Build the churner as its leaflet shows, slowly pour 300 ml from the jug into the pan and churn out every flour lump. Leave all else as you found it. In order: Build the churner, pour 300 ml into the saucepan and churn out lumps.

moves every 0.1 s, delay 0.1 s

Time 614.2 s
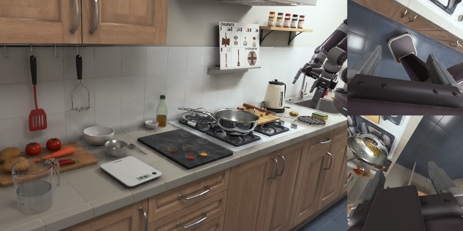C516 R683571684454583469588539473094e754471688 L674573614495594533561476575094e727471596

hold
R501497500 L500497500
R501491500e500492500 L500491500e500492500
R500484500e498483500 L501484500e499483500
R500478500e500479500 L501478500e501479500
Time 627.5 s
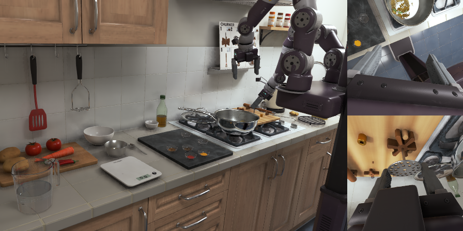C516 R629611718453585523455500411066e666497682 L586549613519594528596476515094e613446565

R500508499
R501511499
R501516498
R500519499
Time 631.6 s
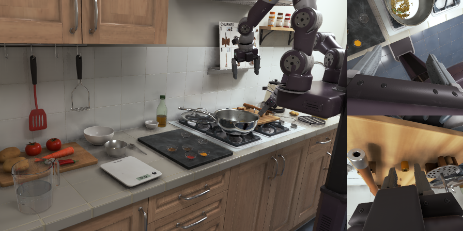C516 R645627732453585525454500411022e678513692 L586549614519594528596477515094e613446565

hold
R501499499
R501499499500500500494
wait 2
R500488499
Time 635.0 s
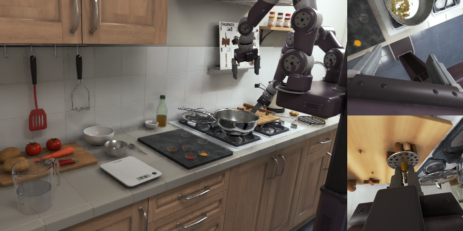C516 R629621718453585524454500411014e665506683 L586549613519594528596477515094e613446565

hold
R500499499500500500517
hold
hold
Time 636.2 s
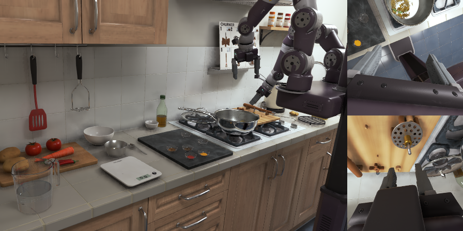C516 R627607726455585528448500415042e666495682 L586549613519594528596476515094e613446565

R489500550500512500500
R490500548501513500509
R490499546501512500500
R490502541501510500500
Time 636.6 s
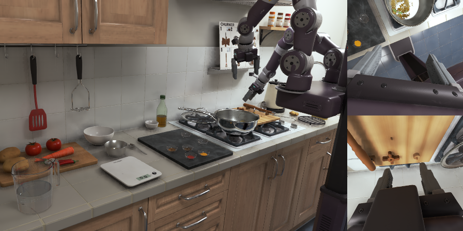C516 R624607747461585535433499426060e663501688 L586549614519594528596477515094e613446565

R492514535501507500500
R493523528501505500500
R496523518
R498517510501501500503
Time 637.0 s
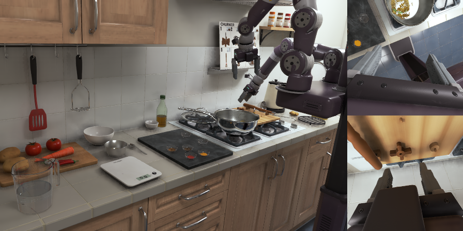C516 R621614762464585538427500432060e662516692 L586549613519594528596477515094e613446564

R499508504
R500502500
hold
hold
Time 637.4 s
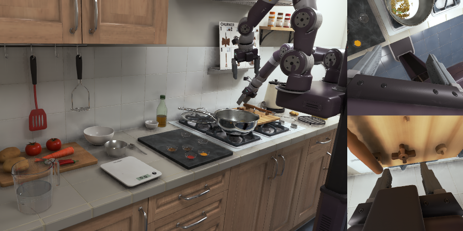C516 R621618764465585539426500432063e662524692 L586549613519594528596477515094e613446564

hold
hold
R499507500
R498515501
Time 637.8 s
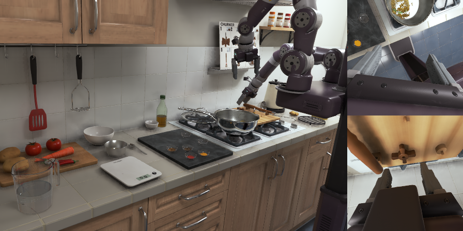C516 R620618764464585539426500432063e662524692 L586549614519594528596477515094e613446565

R498515502
R499512502
R499510501501501500500
R499507500
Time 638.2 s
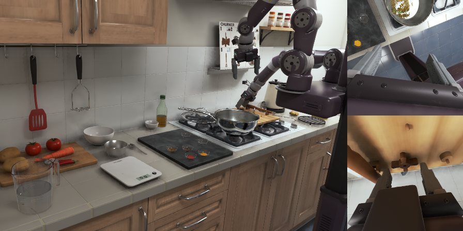C516 R620625765465585539426500433063e662533692 L586549614519594528596477515094e613446565

R500503499
R500500499
hold
hold
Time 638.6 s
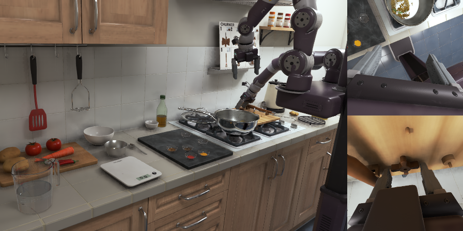C516 R619627765465585539426500433063e662536691 L586549613519594528596477515094e613446565

R501499499500500500486
hold
hold
hold
hold
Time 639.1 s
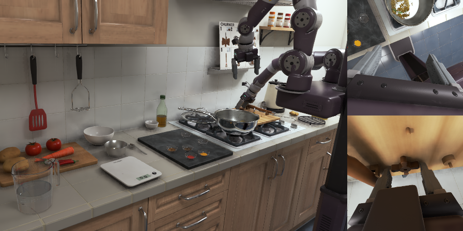C516 R619627765465585539426500433063e662536691 L586549614519594528596477515094e613446565

hold
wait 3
R500498498500500500490
hold
hold
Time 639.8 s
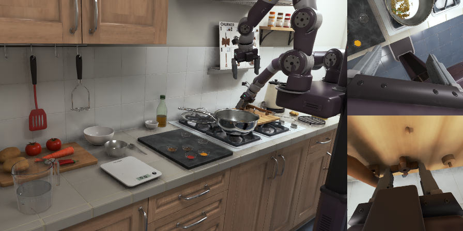C516 R619627765465585539426500433056e662536691 L586549614519594528596477515094e613446565

hold
R501488498
R501476497
R503472488500499501500
R505473478
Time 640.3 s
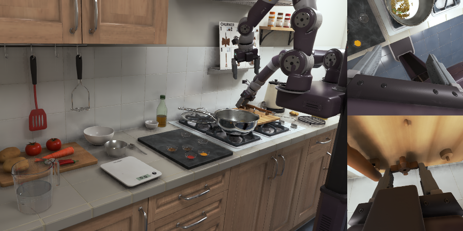C516 R619622765465585540426500433056e661530692 L586549614519594528596477515094e613446565

R508475469
R511478463
R513482458
R514486453499500499500
